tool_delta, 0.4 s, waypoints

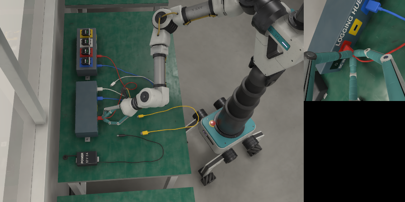R -133 1511 660, -70 72 -3, 72 70 4, 2, tips 0 -11 196, 5 0 201, -6 0 201. Base. Camera 1544, 5 89 45, 100 -6 0

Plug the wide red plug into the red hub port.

R501487510500500500526t500508497i470486485m530486485 B500500500
